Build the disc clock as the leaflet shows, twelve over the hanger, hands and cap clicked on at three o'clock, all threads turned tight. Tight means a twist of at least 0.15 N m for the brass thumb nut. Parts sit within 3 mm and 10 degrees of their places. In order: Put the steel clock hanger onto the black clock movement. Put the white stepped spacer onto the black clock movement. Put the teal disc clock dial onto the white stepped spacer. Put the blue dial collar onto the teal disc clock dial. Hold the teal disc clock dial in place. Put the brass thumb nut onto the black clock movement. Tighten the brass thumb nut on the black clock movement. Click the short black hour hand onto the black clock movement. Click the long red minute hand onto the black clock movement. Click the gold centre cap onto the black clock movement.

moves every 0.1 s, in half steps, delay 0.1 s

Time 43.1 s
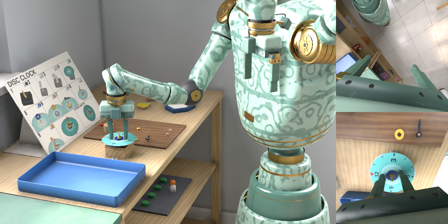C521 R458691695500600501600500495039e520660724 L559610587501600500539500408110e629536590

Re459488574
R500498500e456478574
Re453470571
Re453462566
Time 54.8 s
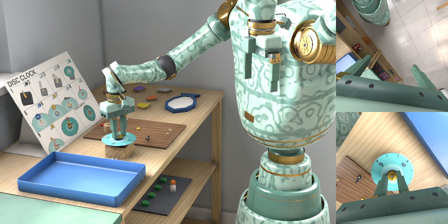C521 R459689695500600500419500442024e499645753 L559610587501600500539500408110e629536590

R500500500500504500500
hold
hold
R500500500500500500510
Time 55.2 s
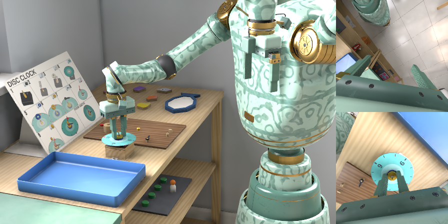C521 R459689695500600500414500449024e499645753 L559610587501600500539500408110e629536590

hold
hold
hold
R501498501499490501500
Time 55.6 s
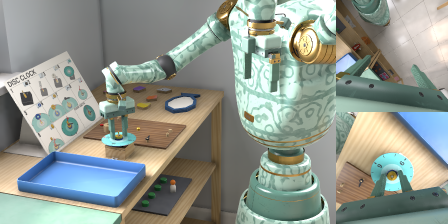C521 R458689695501600500414500449034e499645753 L559610587501600500539500408110e629536590

R501498501500470500500
R499498501500440500500
R499498501500408500500e504506496
R500498503501386501500
